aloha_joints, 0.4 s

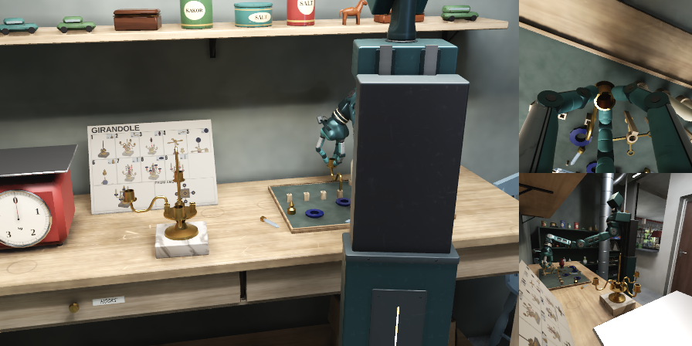R joints -2 61 46 42 -96 93, 689 101 118, 17 4 -99, 7 -100 -3, 20, tips 0 -19 151, 15 9 151, -16 9 152. Torso joints 662. Base. Camera -1246 215 761, 94 7 -34, 7 -100 -1
[-0.038, 1.065, 0.797, 0.735, -1.682, 1.628, 0.13, 0.000, -0.019, 0.151, 0.015, 0.009, 0.151, -0.016, 0.009, 0.152, 0.662, 0.000, 0.000, 0.000]

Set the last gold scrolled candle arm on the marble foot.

[-0.038, 1.065, 0.794, 0.734, -1.680, 1.627, 0.04, 0.000, 0.006, 0.137, -0.013, -0.008, 0.130, 0.013, -0.011, 0.129, 0.689, 0.000, 0.000, 0.000]
